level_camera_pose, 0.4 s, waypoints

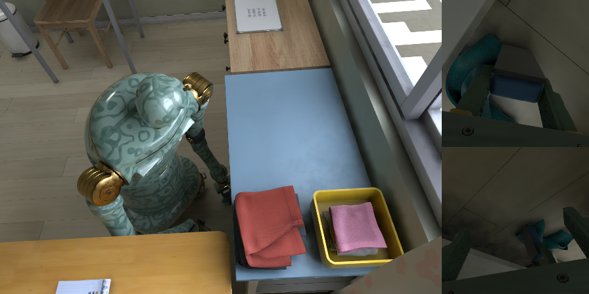R -173 1500 495, 25 91 32, -86 5 51, 105. L -52 1597 727, 22 96 -15, -88 12 -46, 49. Base. Camera 1695, -5 83 55, 100 6 0
R457875374525591532414505551105 L487899432522596485412512454049 B500500500

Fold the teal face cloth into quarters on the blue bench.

L485899441515598487411507455039
